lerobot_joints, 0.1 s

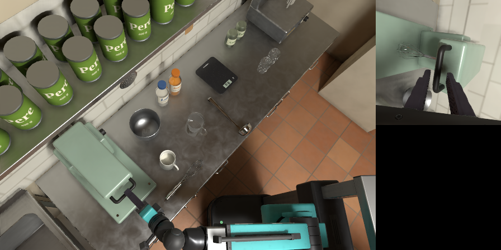R joints 1 109 53 -39 -66 136, 754 -173 323, 60 -59 -54, 38 -38 84, 33. Torso joints 665. Camera 627 -74 1408, -9 -34 -94, -100 3 9
{"j1.pos": 1.4, "j2.pos": 108.6, "j3.pos": 52.9, "j4.pos": -39.4, "j5.pos": -65.6, "j6.pos": 135.7, "grip.pos": 26, "t1.pos": 664.8}

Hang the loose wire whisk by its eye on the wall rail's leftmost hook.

{"j1.pos": 2.0, "j2.pos": 114.2, "j3.pos": 63.8, "j4.pos": -32.3, "j5.pos": -75.3, "j6.pos": 130.2, "grip.pos": 44, "t1.pos": 664.8}
